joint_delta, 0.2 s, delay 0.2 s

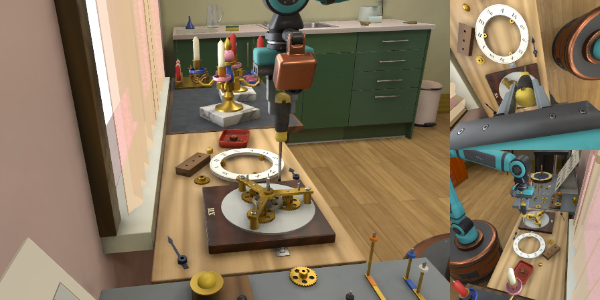R joints -14 -1 101 0 79 -96, 630 146 191, 0 0 -100, -93 -35 0, 32. Camera 548 897 417, 24 -89 -39, -97 -25 -3

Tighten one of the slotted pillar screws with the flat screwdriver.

R500498464505534504490
